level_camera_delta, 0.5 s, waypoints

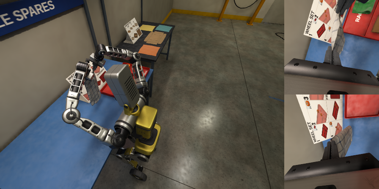R -388 641 874, -50 86 13, 83 52 -20, 2. L -418 640 750, -29 82 49, 88 44 -21, 3. Base. Camera 1005, 0 74 68, 100 0 0

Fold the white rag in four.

R440505433498487505498 L453504430494485503502 B500500500
